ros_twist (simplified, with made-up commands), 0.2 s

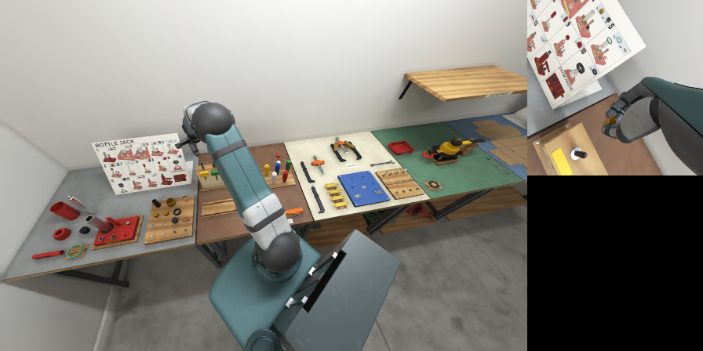R 705 -111 202, -14 3 -99, 97 -19 -15, 11, tips 15 34 124, 22 59 126, 4 61 126. Base. Head -46 52. Camera -7 119 866, 43 -44 -79, -72 -70 0

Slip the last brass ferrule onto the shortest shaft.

twist: {linear: {x: -0.141, y: 0.047, z: 0.142}, angular: {x: -0.02, y: -0.08, z: 0.03}}
gripper: {position: 0.000}
thumb: {thumb_x: -0.001, thumb_y: 0.007, thumb_z: -0.004}
index: {index_x: 0.002, index_y: -0.006, index_z: -0.003}
middle: {middle_x: 0.000, middle_y: 0.000, middle_z: 0.000}
cmd_vel: {linear: {x: 0.000, y: 0.000}, angular: {z: 0.00}}
head: {pan: 0.00, tilt: 0.00}
